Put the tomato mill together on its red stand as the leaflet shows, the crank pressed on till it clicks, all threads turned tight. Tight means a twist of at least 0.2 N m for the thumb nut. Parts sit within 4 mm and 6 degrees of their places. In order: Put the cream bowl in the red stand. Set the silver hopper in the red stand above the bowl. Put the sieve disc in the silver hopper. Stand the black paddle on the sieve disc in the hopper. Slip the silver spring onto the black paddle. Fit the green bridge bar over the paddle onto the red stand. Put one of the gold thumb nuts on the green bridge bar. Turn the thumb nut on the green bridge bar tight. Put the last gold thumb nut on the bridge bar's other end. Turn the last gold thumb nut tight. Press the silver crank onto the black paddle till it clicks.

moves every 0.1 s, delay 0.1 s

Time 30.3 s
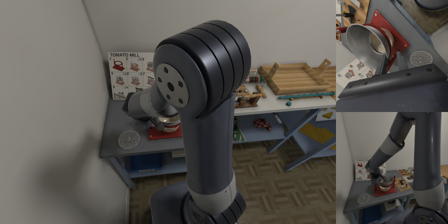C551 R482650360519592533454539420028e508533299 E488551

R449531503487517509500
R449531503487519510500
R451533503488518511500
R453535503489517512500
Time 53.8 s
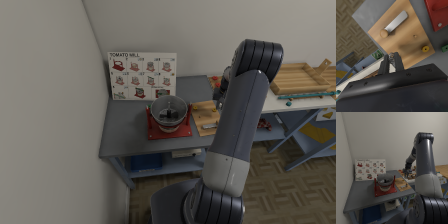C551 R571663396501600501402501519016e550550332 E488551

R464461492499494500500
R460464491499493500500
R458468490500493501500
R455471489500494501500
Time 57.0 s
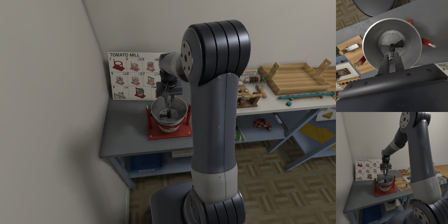C551 R503647382501600500400501490016e520539318 E488551

R501517499
R500511499500500500516
hold
hold
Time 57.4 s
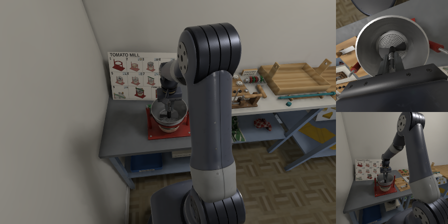C551 R503654382501600499400501490024e519540321 E488551

R501499499
hold
hold
hold
R501492500
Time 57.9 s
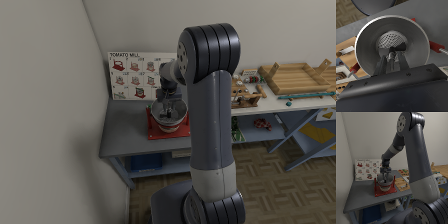C551 R503653382501600500400501490032e519540321 E488551

R500482500
R500470499
R500464500500500500512
R500466504500502500500
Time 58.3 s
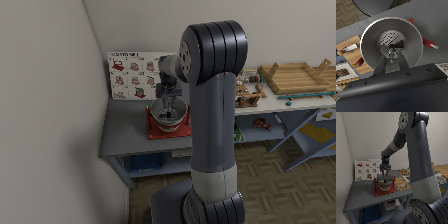C551 R503642383501600500400501490038e520537315 E488551

R500475509500506500500
R499488522500513500500
R497501535500520500500
R495512545500529500500
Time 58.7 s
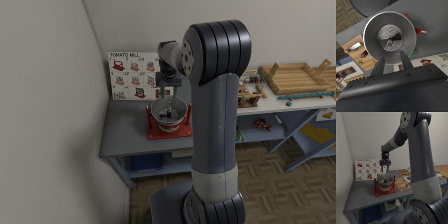C551 R502636392501600500400501509044e520539320 E488551

R495518550501538500500
R495524551501544500500
R495528547501546501500
R496536539501546501500
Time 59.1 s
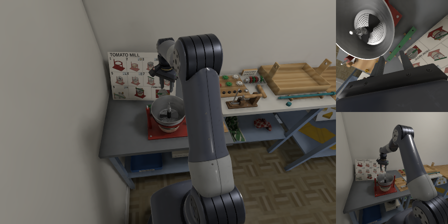C551 R500646413500600499424501565044e517555338 E488551

R497545532501546500500
R498551522501541500500
R499553512502535500500
R501550504502525500500
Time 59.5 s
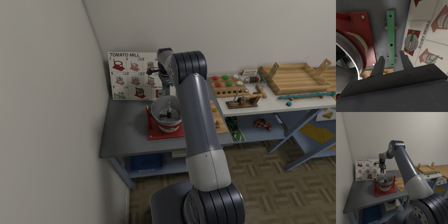C551 R499667424500600500477500597044e515572350 E488551

R501543499501514500500
R501531497500506500500
R501520497
R501508499
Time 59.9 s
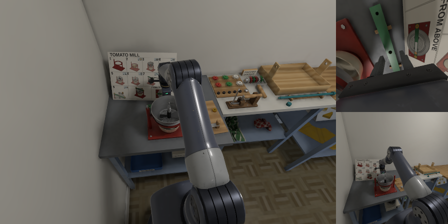C551 R499682424501600500490500599044e514579353 E488551

hold
R500499499
hold
hold
hold
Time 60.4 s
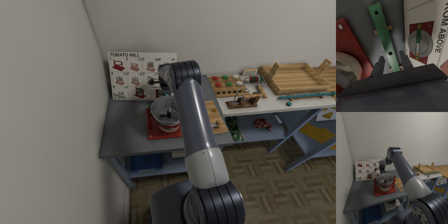C551 R499683424501600500490500599044e514580353 E488551

R502505498
R502511497
R502516496501501500500
R502516496
